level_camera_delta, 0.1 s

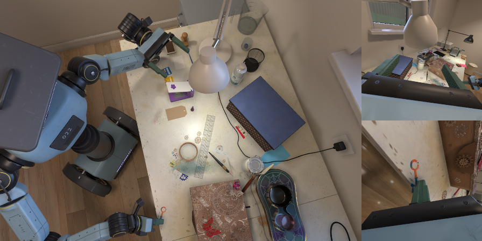R -86 1084 -147, 69 72 -4, 72 -69 -6, 0. L -19 725 415, 77 7 -64, -64 7 -76, 110. Camera 1099, 0 96 27, 100 0 0

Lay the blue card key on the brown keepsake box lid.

R497505500500500502501 L500500500
